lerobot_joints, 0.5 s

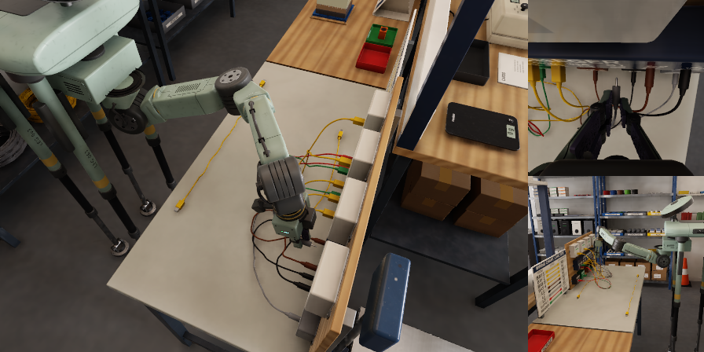R joints -15 111 86 70 -96 -100 -56, 825 -195 973, 18 11 -98, 4 -99 -10, 12. Torso joints 589. Base. Camera 882 -548 1664, -23 56 -79, 92 38 0
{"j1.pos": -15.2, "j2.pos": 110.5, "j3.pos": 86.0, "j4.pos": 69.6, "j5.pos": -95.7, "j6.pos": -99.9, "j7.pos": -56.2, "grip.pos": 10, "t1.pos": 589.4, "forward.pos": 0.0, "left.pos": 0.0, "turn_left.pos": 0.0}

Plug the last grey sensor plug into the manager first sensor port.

{"j1.pos": -15.0, "j2.pos": 110.6, "j3.pos": 87.0, "j4.pos": 68.4, "j5.pos": -95.9, "j6.pos": -98.6, "j7.pos": -53.3, "grip.pos": 0, "t1.pos": 590.3, "forward.pos": 0.0, "left.pos": 0.0, "turn_left.pos": 0.0}
